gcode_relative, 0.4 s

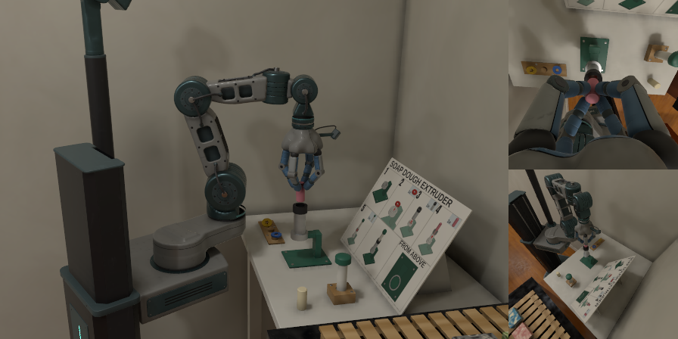R 387 -110 1095, 0 0 -100, -92 -38 0, 19, tips 0 -19 156, 18 0 156, 0 19 157, -20 0 157. Base. Camera -543 -1118 1585, 58 76 -31, 80 -61 0

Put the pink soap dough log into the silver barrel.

G91 G1 X-1.1 Y-0.2 Z-15.0 A0.0 B0.0 C0.0 S4.2
